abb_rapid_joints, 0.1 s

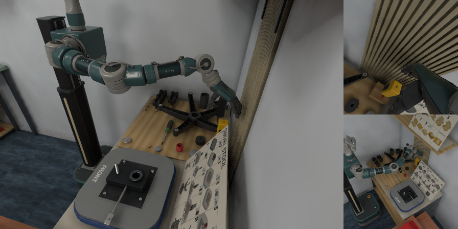R joints 85 21 -71 47 58 -66 27, 791 -145 998, 0 0 -100, 100 -1 0, 96, tips 15 -12 123, 21 105 124, 4 106 126, -13 107 122, -27 103 103. Torso joints 666. Base. Camera 741 -842 1429, -20 80 -57, 97 25 2
MoveAbsJ [85.4,20.6,-70.7,46.6,58.3,-66.0,26.9], vmax, fine, tool0;
g_MoveTo 96.0;
Set_thumb [15.0,-12.5,122.8];
Set_index [20.7,105.0,124.5];
Set_middle [3.8,106.1,125.6];
Set_ring [-12.7,106.8,121.5];
Set_little [-27.5,102.7,103.1];
Set_torso [666.3];
Set_base [0.0,0.0,0.0];

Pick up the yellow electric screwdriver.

MoveAbsJ [85.1,19.9,-70.6,45.0,58.3,-65.2,26.1], vmax, fine, tool0;
g_MoveTo 92.2;
Set_thumb [15.0,-2.5,124.8];
Set_index [20.7,100.0,125.5];
Set_middle [3.8,101.1,125.6];
Set_ring [-12.7,101.8,121.5];
Set_little [-27.5,97.7,106.1];
Set_base [-0.1,-0.2,0.0];
